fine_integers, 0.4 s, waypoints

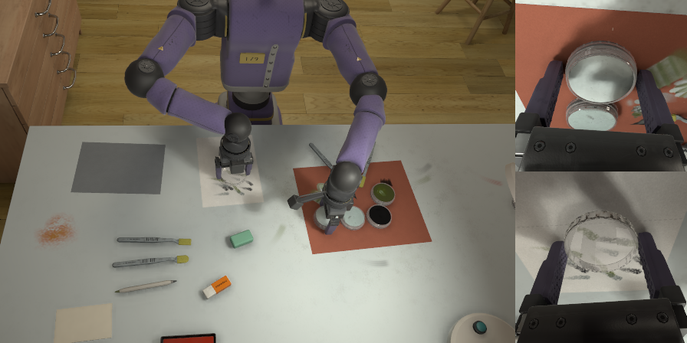R 369 -80 15, 0 0 -100, -14 99 0, 63. L 501 138 15, 0 0 -100, -100 0 0, 65. Camera 983 -156 958, -54 12 -83, 8 99 9
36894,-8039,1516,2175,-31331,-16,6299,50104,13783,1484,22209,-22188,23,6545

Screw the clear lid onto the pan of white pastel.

36973,-8027,1569,2172,-31341,-20,5258,50083,13748,1678,22199,-22181,6,5253
